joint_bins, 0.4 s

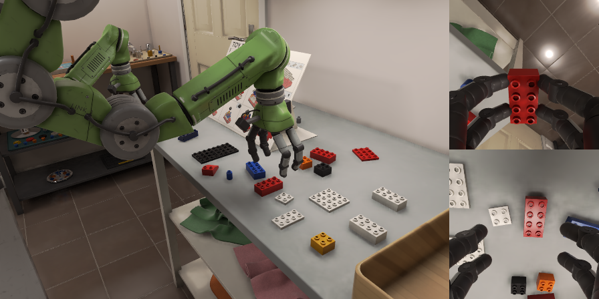R joints 17 -32 76 69 127 139 29, 433 -302 85, 7 -1 -100, 16 99 0, 76, tips 18 -46 146, 18 46 146, -18 46 146, -18 -46 146. L joints 16 -28 58 87 115 152 40, 408 296 76, 6 4 -100, -50 86 1, 25, tips 18 19 146, 18 -22 146, -18 -21 146, -18 20 145. Torso joints 704. Base. Camera -128 -745 469, 61 66 -44, 71 -70 -7

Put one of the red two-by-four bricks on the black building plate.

125 125 133 118 134 122 77 154 128 128 128 128 128 128 128 128 128 128 128 128 75 136 119 130 128 126 139 21 128 128 128 128 128 128 128 128 128 128 128 128 128 128 128 128
